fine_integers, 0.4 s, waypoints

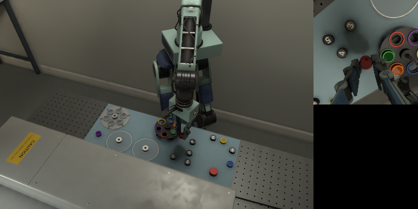R 530 -221 81, 1 0 -100, -84 -54 -1, 24. Camera 1124 -484 941, -66 18 -73, 29 96 -2
52989,-22096,8081,-27513,15095,-150,2431

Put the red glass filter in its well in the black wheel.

48444,-27473,7364,-27531,15109,-105,1364
